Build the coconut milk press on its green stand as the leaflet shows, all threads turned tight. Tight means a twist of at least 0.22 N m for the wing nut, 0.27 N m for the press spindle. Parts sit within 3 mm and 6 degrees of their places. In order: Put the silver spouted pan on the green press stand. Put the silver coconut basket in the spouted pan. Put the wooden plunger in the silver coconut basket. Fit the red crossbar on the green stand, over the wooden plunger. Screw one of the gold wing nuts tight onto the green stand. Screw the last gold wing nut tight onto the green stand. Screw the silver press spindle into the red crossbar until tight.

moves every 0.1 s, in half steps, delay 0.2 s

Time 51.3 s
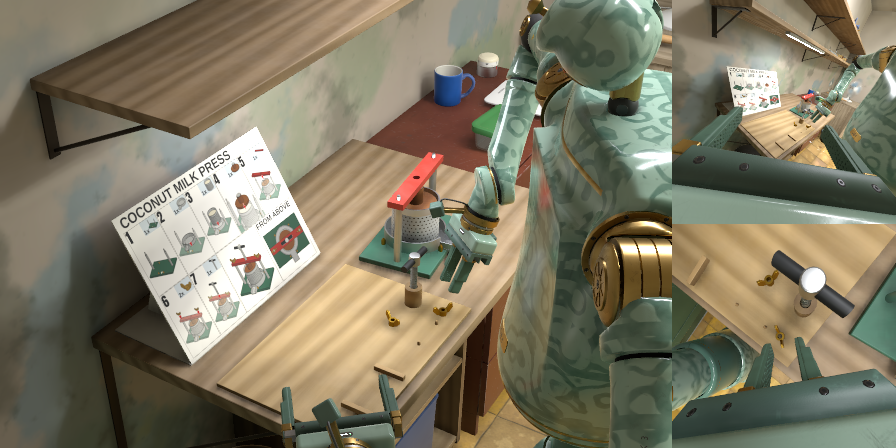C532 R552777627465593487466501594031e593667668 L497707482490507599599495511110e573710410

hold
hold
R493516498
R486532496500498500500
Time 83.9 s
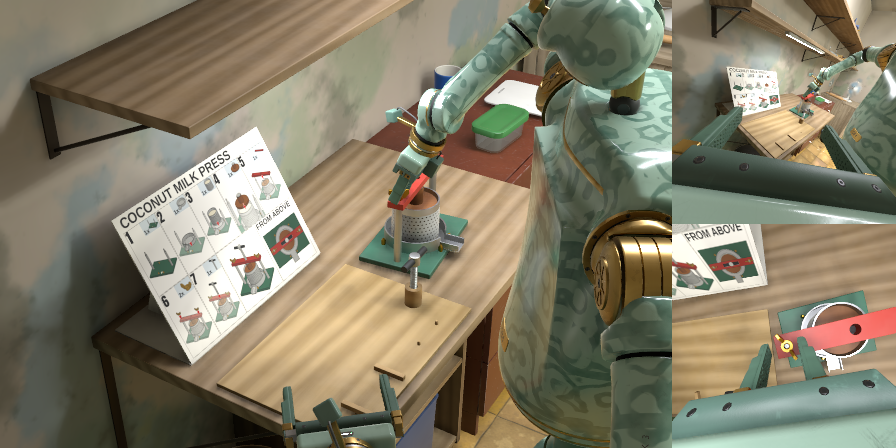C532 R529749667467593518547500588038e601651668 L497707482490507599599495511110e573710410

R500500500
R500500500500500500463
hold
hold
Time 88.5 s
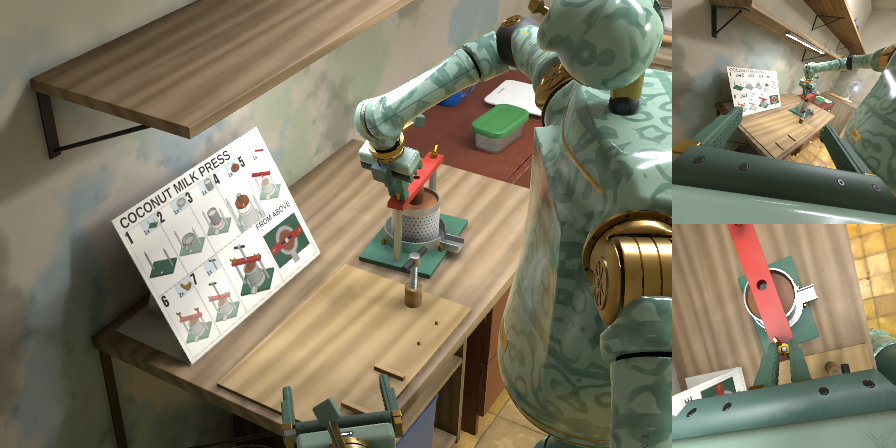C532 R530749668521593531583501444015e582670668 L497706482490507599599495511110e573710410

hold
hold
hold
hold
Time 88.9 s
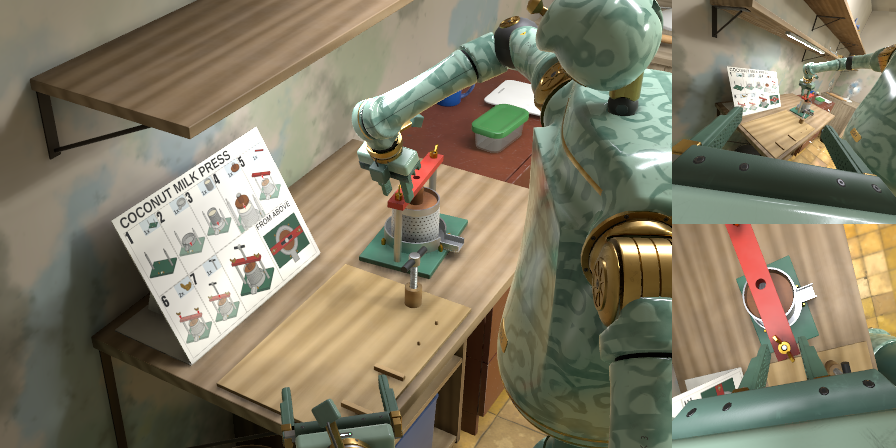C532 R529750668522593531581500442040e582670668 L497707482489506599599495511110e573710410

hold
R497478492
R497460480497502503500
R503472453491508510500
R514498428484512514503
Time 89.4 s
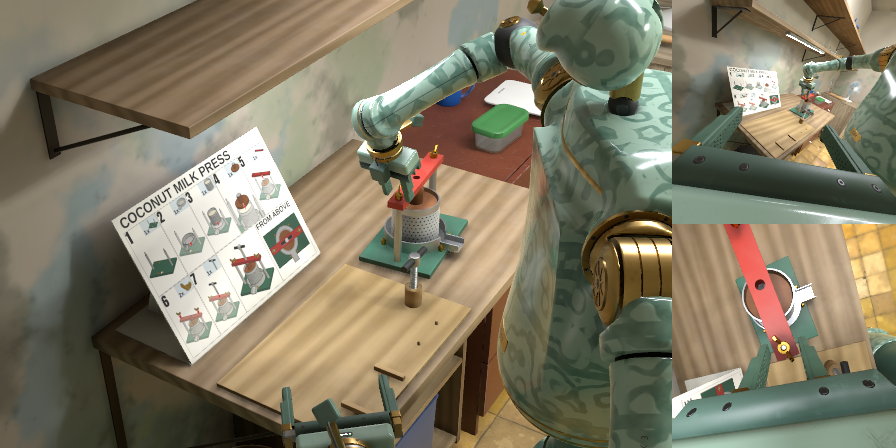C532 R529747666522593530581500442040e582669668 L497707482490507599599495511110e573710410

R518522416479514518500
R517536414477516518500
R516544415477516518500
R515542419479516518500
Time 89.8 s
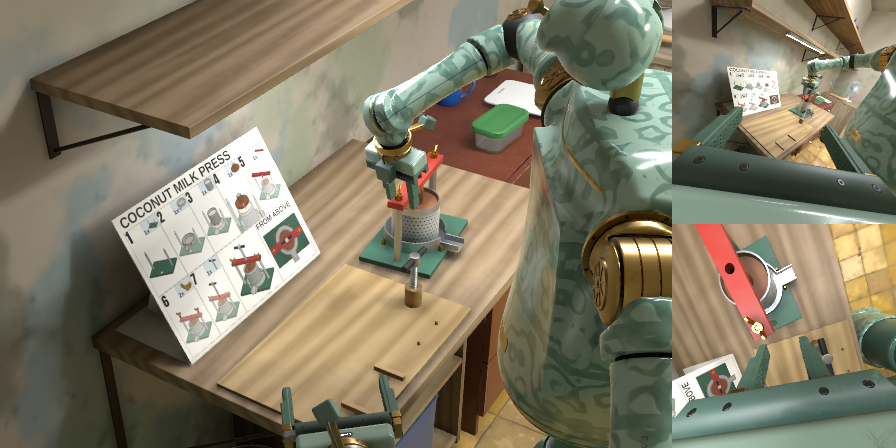C532 R532748651513598517575502434043e586666668 L497707482490506599599495511110e573710410

R513534432482514515500
R511526450485510511500
R506514473
R501504491
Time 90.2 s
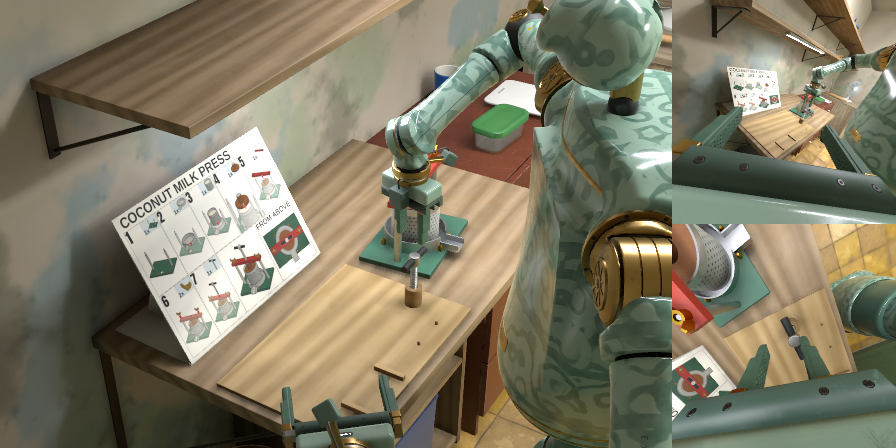C532 R534756635502600502568500426043e587667668 L497707482490506599599495511110e573710410

hold
hold
R501522502
R501546502
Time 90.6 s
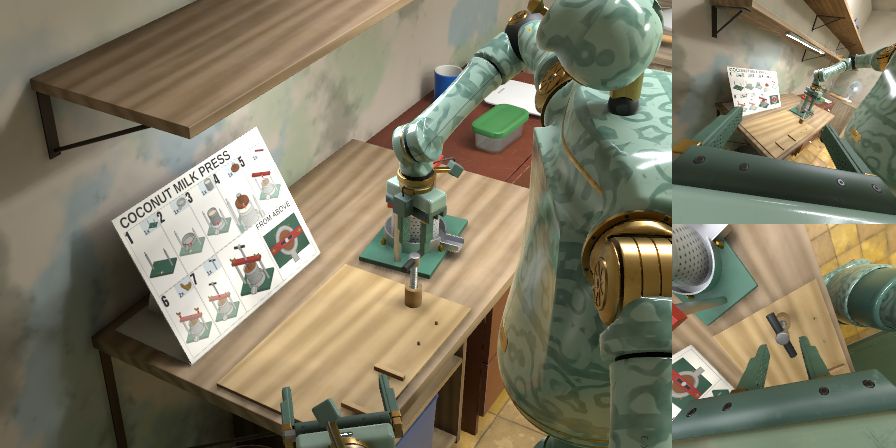C532 R535757633501600500567500426043e587667668 L497707482490506599599495511110e573710410

R501562502
R501566502
R501558502e481526494
R501546502
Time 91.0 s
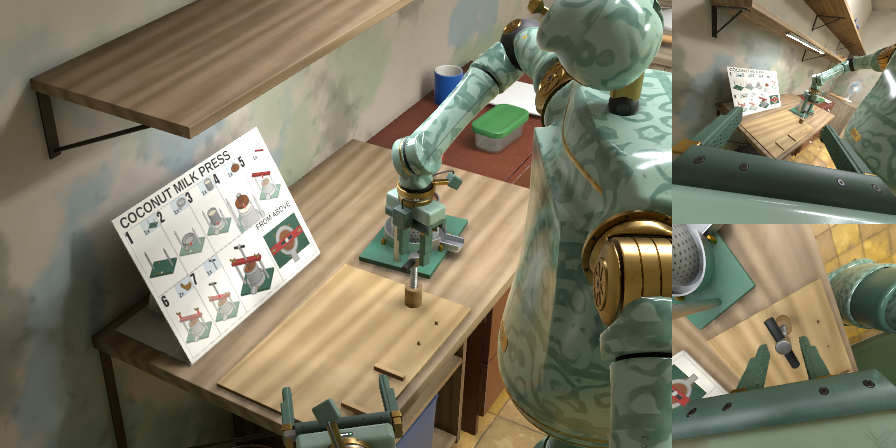C532 R535768633501600500567499426043e584674667 L497707482489507599599495511110e573710410

R498538501501500502500
R502532499501500502460
R500516500501500502460
R500502500500500500475
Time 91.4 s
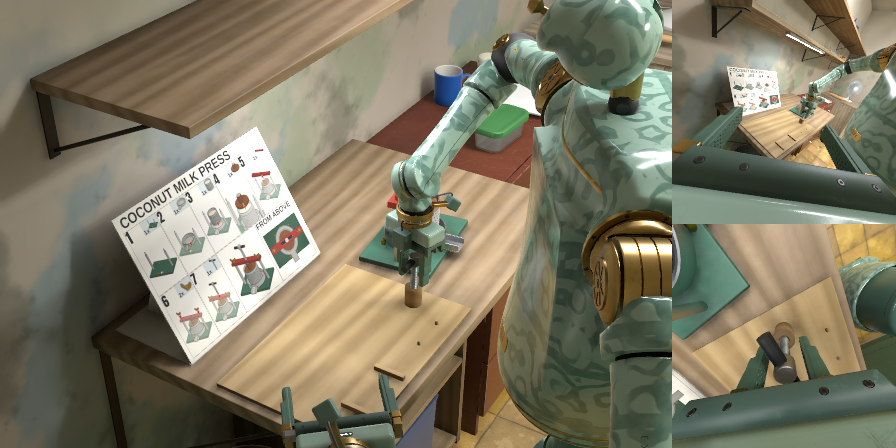C532 R535778634501600500567500426041e581679666 L497707482490507599599495511110e573710410

hold
hold
hold
hold
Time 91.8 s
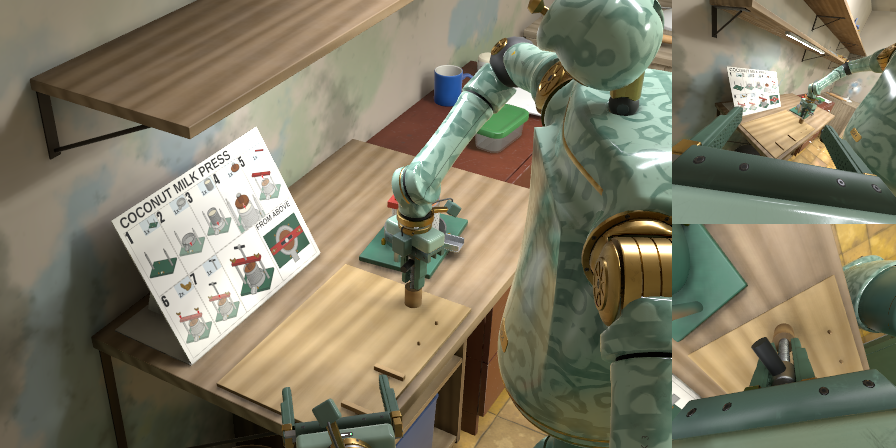C532 R535779634500600500567500426021e581679666 L497707482490506599599495511110e573710410

R502474499
R503442501
R502414506
R504402513500498500500
R510406537500494500500
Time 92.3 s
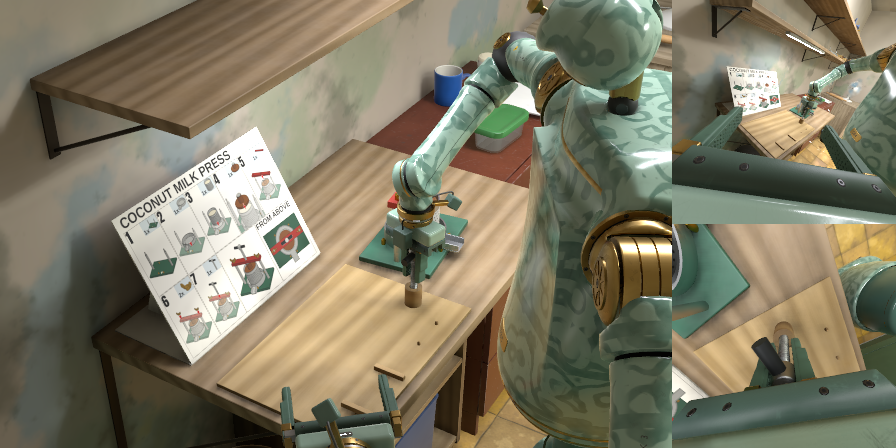C532 R535771634500600500567500426021e584672667 L497707482490506599599495511110e573710410

R517422564499488498500
R522442583500484500500
R523454594500484500500
R524460597500484500500
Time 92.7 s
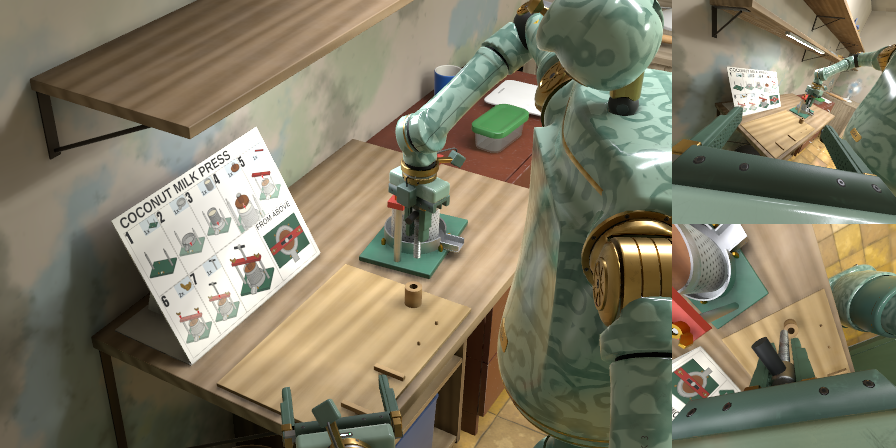C532 R538752644500600500572500430021e595657669 L497707482490506599599495511110e573710410

R525462599500482500500e541464490
R523464600502480499500e539474491
R519462599503480501500
R510460598501480502500
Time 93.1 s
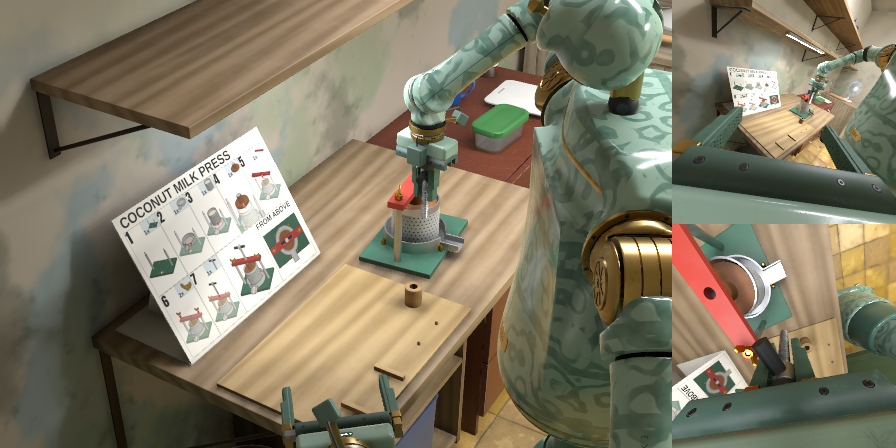C532 R543744665500600500580499440021e604649667 L497707482490506599599495511110e573710410

R500462593500482500500
R482474565502484499500
R468488536502488499500
R475496515
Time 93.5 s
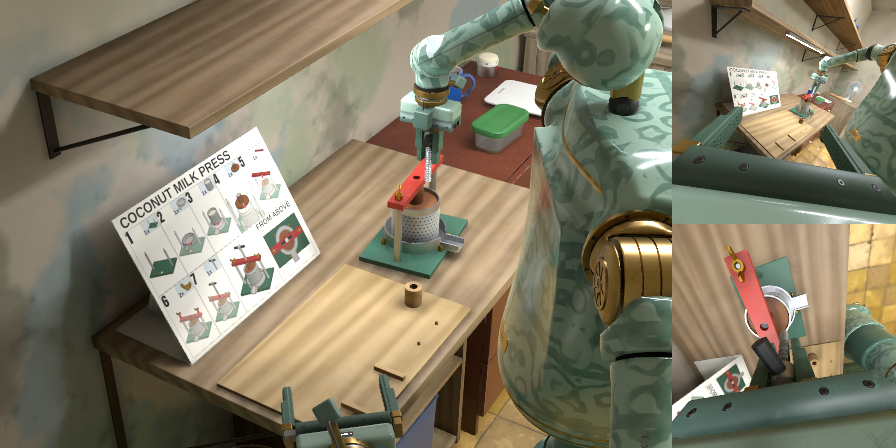C532 R544736685500600499588499452021e605648666 L497706482490506599599495511110e573710410

hold
hold
hold
hold
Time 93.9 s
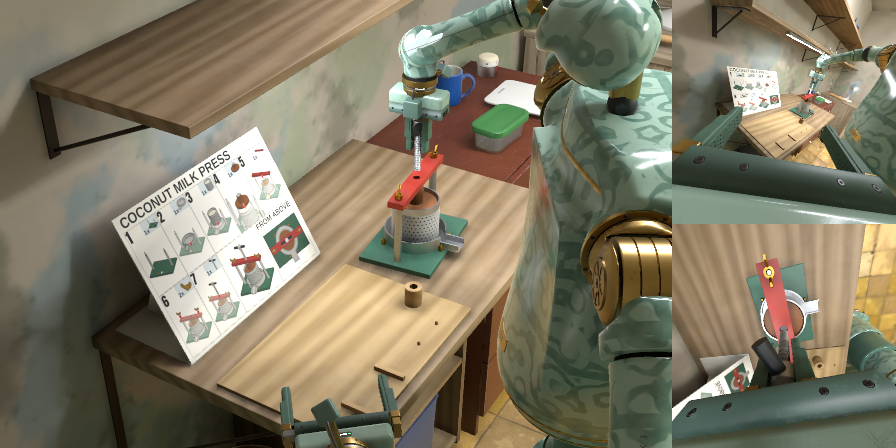C532 R540735688500600500589500455021e603650667 L497707482490507599599495511110e573710410

hold
R498510501
R498520501
R499522503
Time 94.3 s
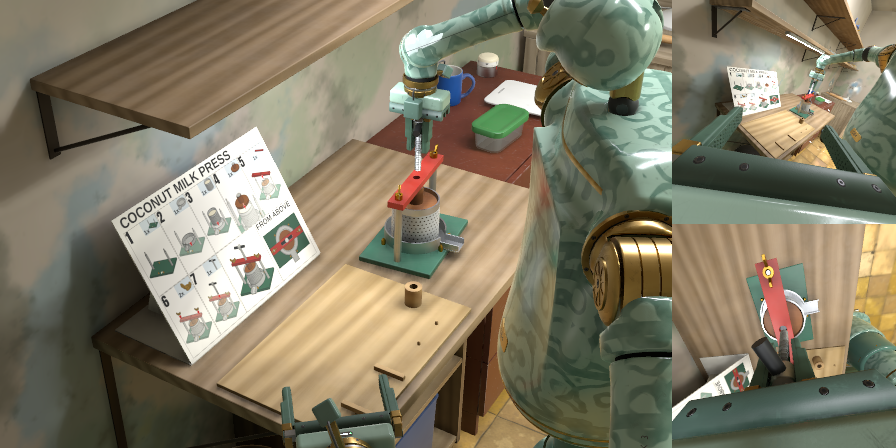C532 R540735688500600500589500455021e602651667 L497707482490507599599495511110e573710410

R501518502
hold
R501502497
hold
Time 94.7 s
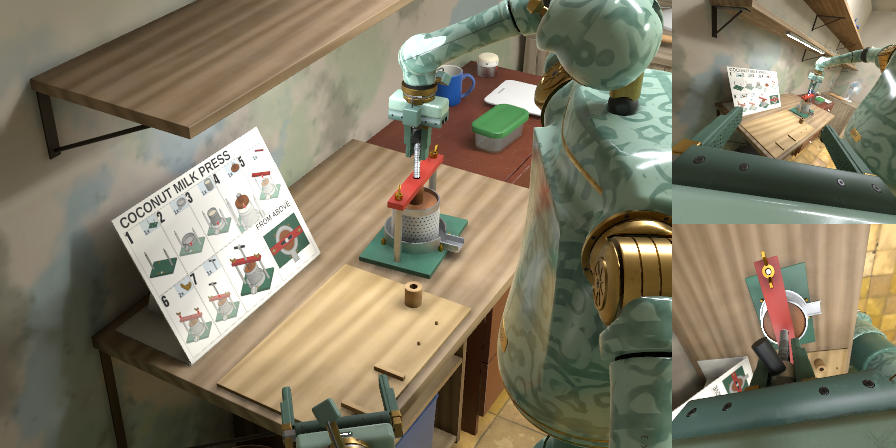C532 R540740688500600500589499455022e601652668 L497707482490507599599495511110e573710410

hold
R500502500
R500504500
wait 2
R501498502
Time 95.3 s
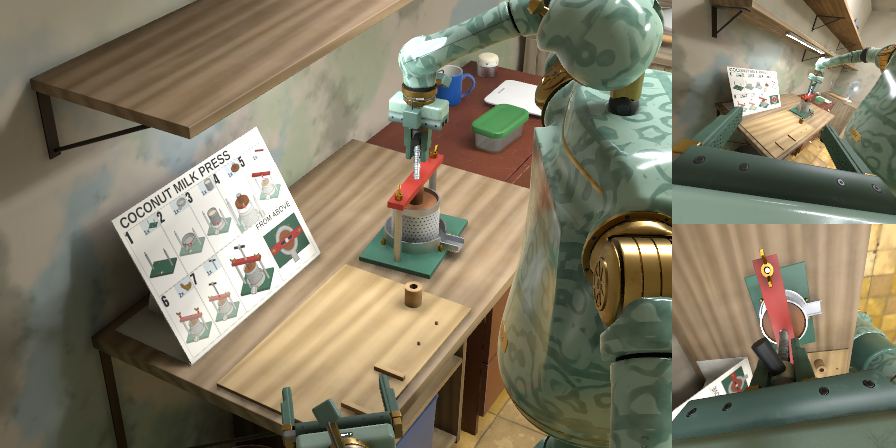C532 R540740688500600500589500455021e601652668 L497707482490506599599495511110e573710410

R501494502
R501492502
hold
hold
R500498500
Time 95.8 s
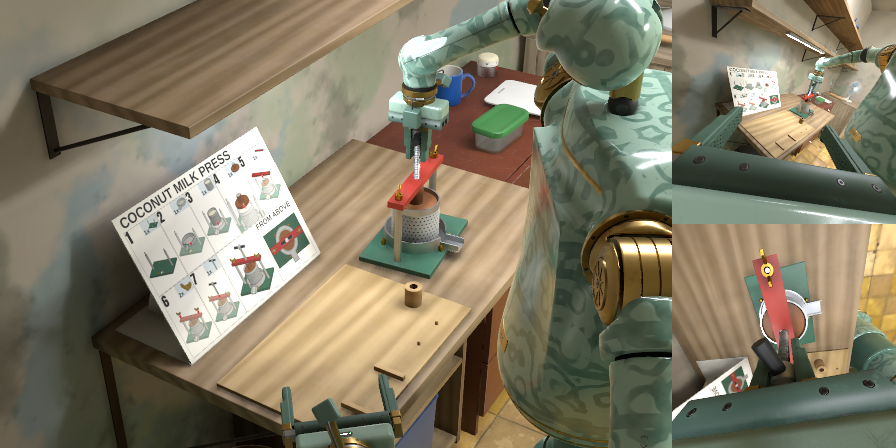C532 R540740688500600500589500455021e601652668 L497707482490507599599495511110e573710410

R499508498500506500500
R500506500500544500500
R502502499500586500500
R502502499497606499500
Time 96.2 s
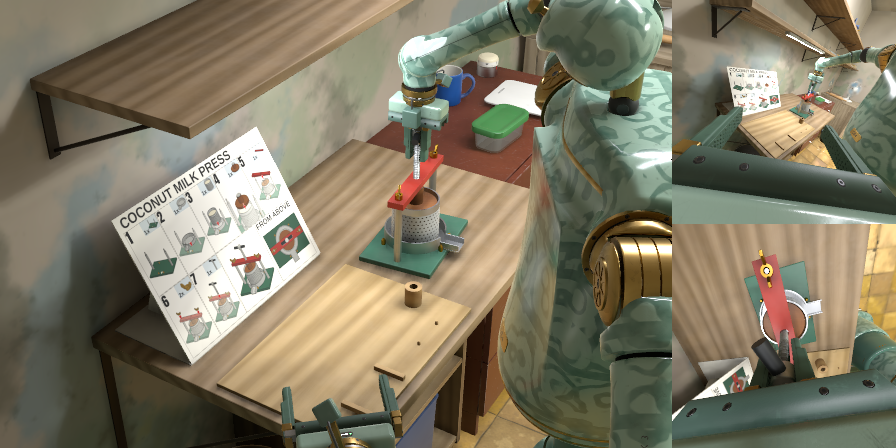C532 R540740688500600500583500444021e600652668 L497707482490506599599495511110e573710410

R501502502497602499540
R501502502497564499540
R500502500498522501540
R501500497500504500524
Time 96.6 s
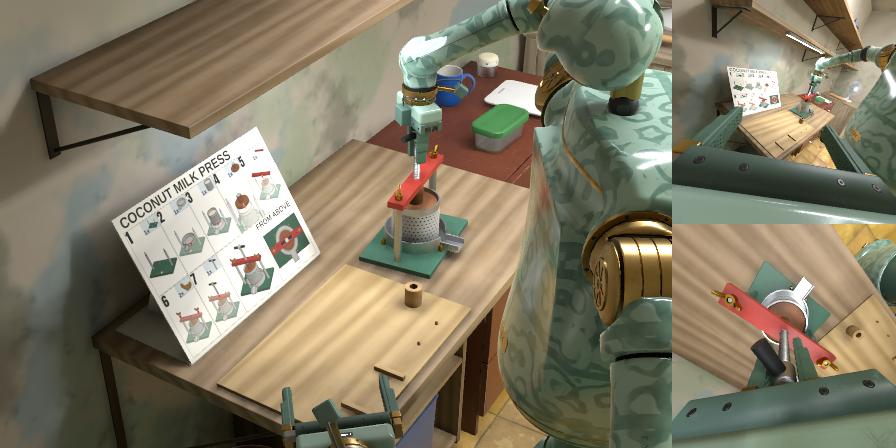C532 R540740689500600500530500405057e600651668 L497707482490506599599495511110e573710410

R502498499
hold
R499498498
R501492491
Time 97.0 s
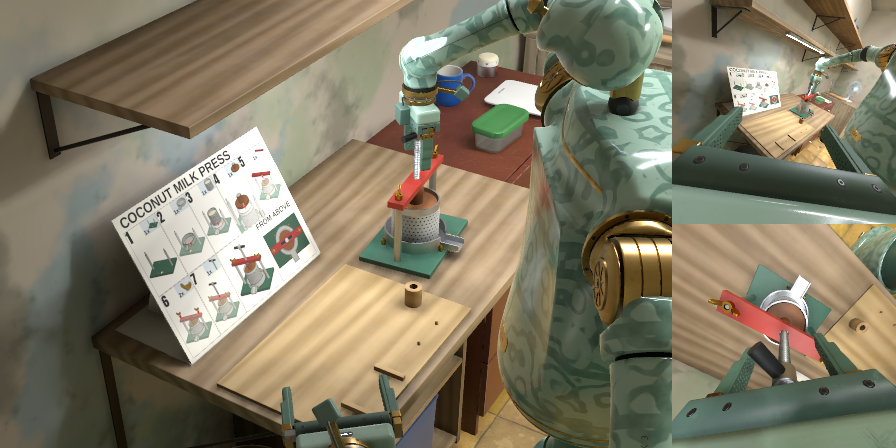C532 R540740689500600500528500404081e600651668 L497707482490506599599495511110e573710410

R509486484500498500500e516492497
R542490480500492500500e533474491
R569496474500488500500e545458485
R566500457500486500500e543460483
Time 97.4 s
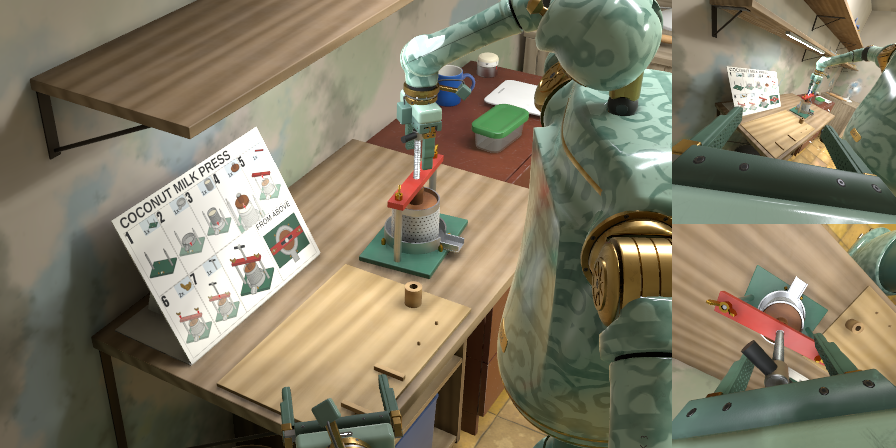C532 R544739686500600500530500405081e604648667 L497707482490507599599495511110e573710410

R540500442500484500500e532474487
R501500434500484500500
R468500441498484501500
R442500467497484499500
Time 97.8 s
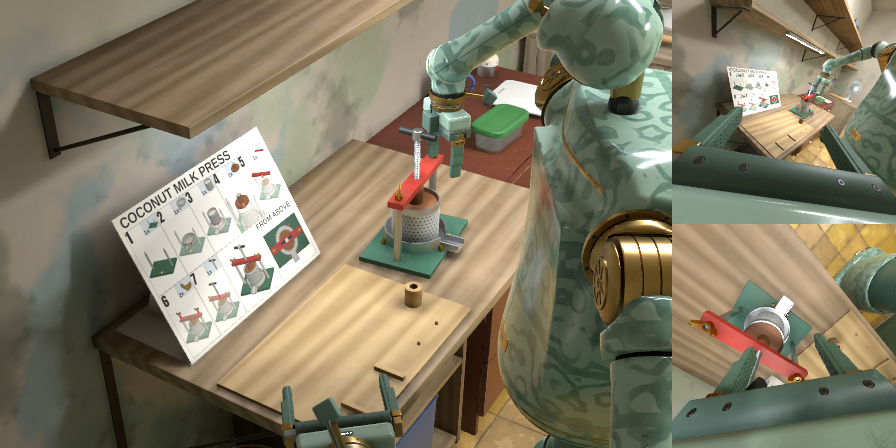C532 R552739675500600501541501409081e610642664 L497706482490507599599495511110e573710410

R431500496500484500500
R443502532500484500500
R467502558500484500500
R501502571500484500500
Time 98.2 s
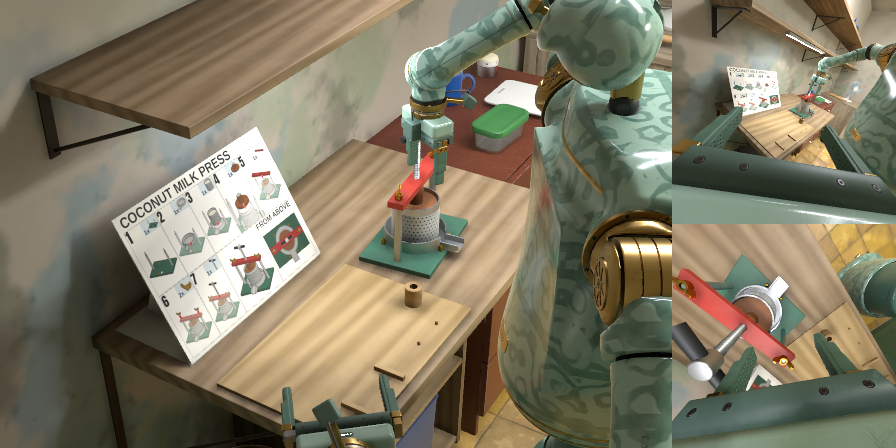C532 R540739673500600500551499414080e602649667 L497707482490506599599495511110e573710410

R536502570501484502500
R565500550503486501500
R578500520502486499500
R570500483500486500500
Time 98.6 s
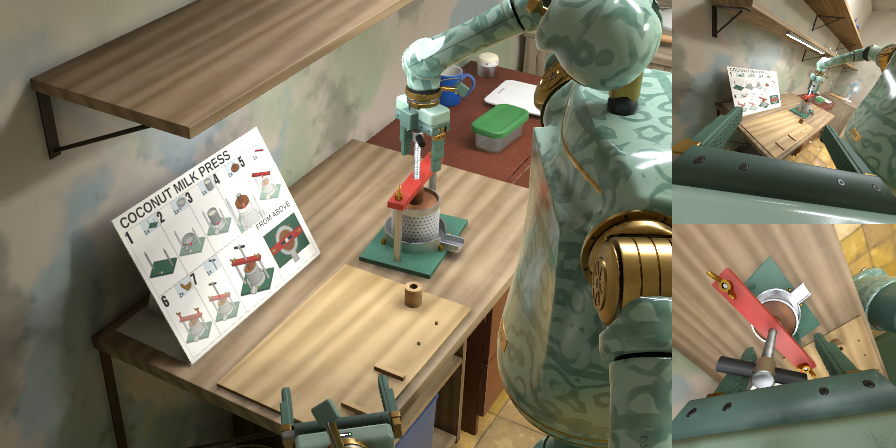C532 R545740686500600500561500421081e604647666 L497707482489507599599495511110e573710410

R550500456500486500500e539474485
R517500437500486500500
R484500434500484500500
R452500453500484500500
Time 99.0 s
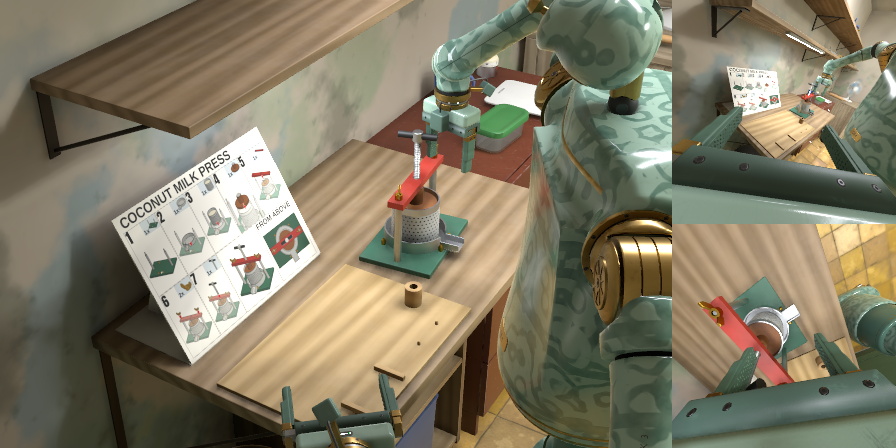C532 R556740679500600500570500428081e611642664 L497706482490507599599495511110e573710410

R434500478500484500500
R436502517500484500500
R451502550500484500500
R484500571500484500500
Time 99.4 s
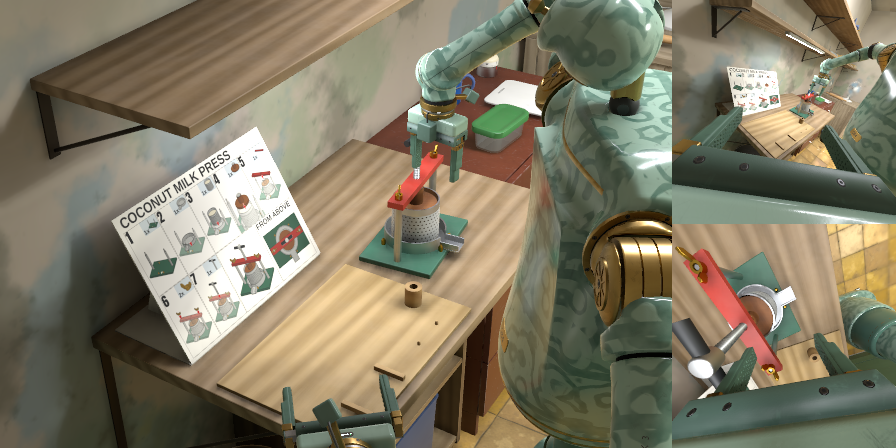C532 R544740674501600500578500437080e605647666 L497707482490506599599495511110e573710410

R517502576500484500500
R551502563501486502500
R570500540501486502500
R573500503500486500500
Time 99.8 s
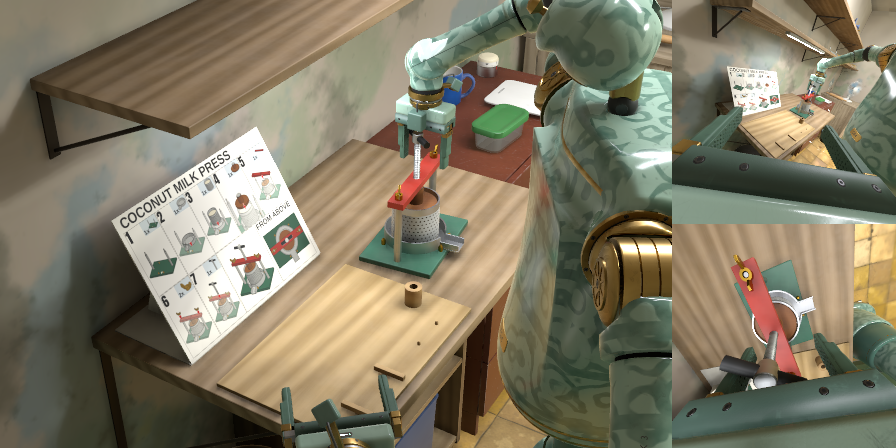C532 R546741689500600500585500447081e604648667 L497707482489506599599495511110e573710410

R561500467502486499500e543472483
R533500440502486499500
R500500430500486500500
R466500442498484501500
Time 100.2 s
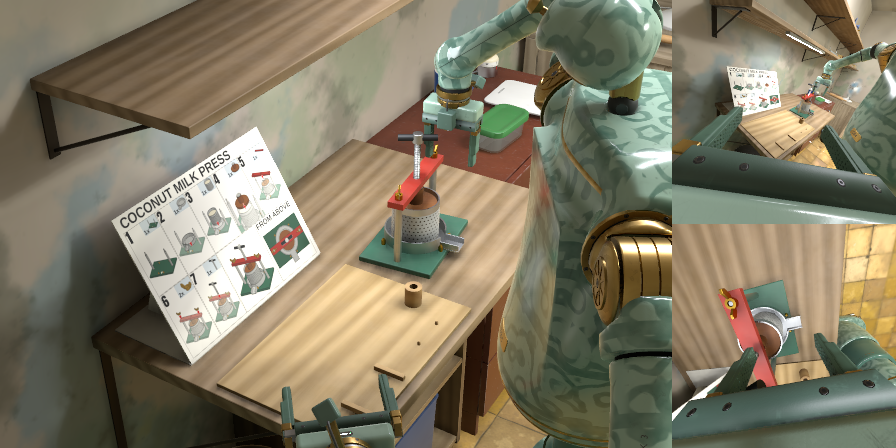C532 R558741684500600501590500457081e612642664 L497707482490507599599495511110e573710410

R442500465498484501500
R434502503500484500500
R441502539500484500500
R467502566500484500500
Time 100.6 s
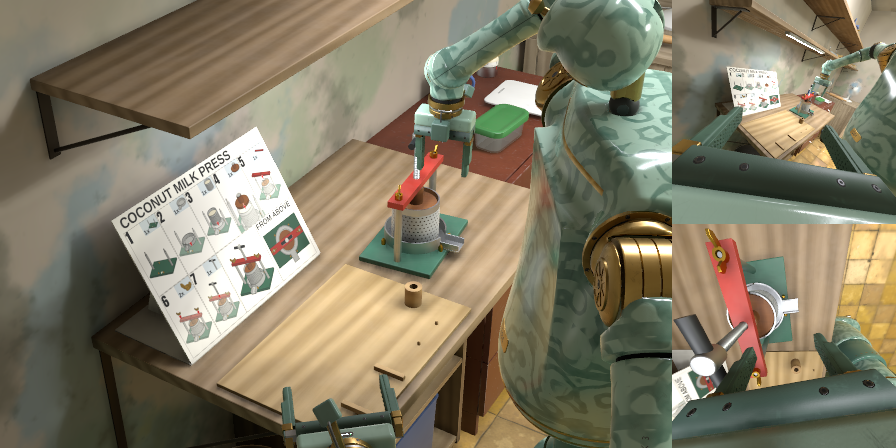C532 R548741677500600500594500467080e607646666 L497707482490506599599495511110e573710410

R497500579500484500500
R531500574503484501500
R556502555503486501500
R569502517500486500500
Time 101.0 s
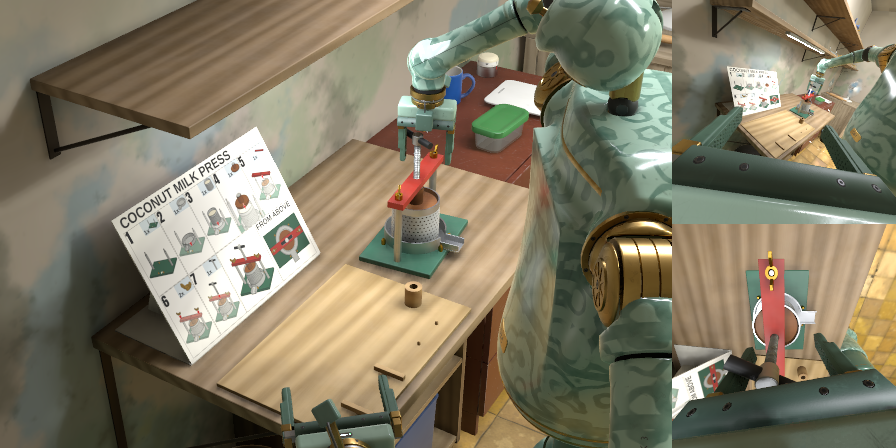C532 R546741692500600500598500480081e603650667 L497707482489507599599495511110e573710410

R566500482500486500500
R545500451500486500500e539472485
R517500431500486500500e526484489
R482500434500484500500
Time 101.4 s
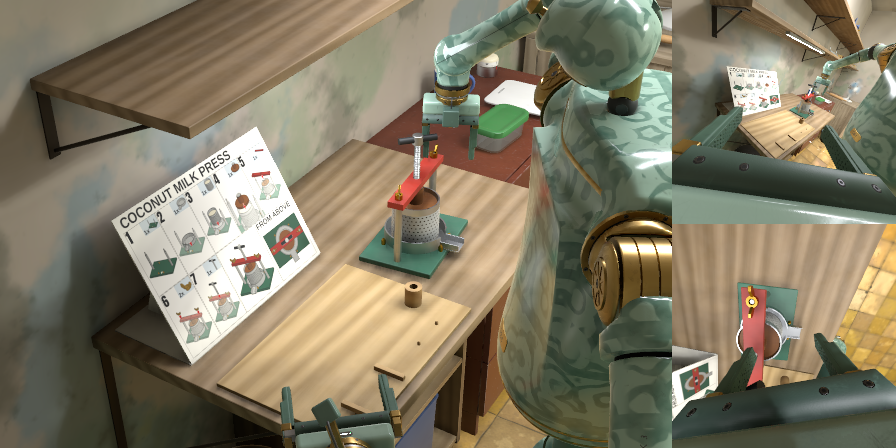C532 R559742690500600500600500490081e611644664 L497707482490507599599495511110e573710410

R452500451500484500500
R434500486500484500500
R434502522500484500500
R455502555500484500500
